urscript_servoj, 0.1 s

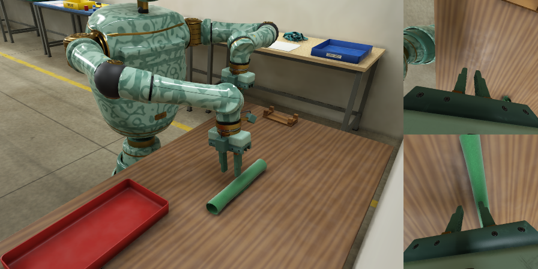R joints 101 19 -102 70 -116 88 -69, 612 -109 50, 14 1 -99, 98 10 14, 36. L joints 101 41 -88 120 130 -112 31, 412 146 114, 0 0 -100, 100 9 0, 18. Torso joints 301. Base. Camera 1047 -684 571, -60 62 -50, 71 70 2
servoj([1.7590, 0.3231, -1.7862, 1.2264, -2.0321, 1.5401, -1.2042]) # right
rq_move(173) # right
servoj([1.7657, 0.7133, -1.5425, 2.0950, 2.2653, -1.9557, 0.5418]) # left
rq_move(214) # left
set_torso([0.301])
set_base([0.000, 0.000, 0.0000])

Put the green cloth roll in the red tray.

servoj([1.7706, 0.2734, -1.7835, 1.1127, -2.0035, 1.5608, -1.2825]) # right
rq_move(108) # right
servoj([1.7640, 0.7142, -1.5418, 2.0928, 2.2649, -1.9556, 0.5387]) # left
set_base([0.000, 0.000, 0.0005])
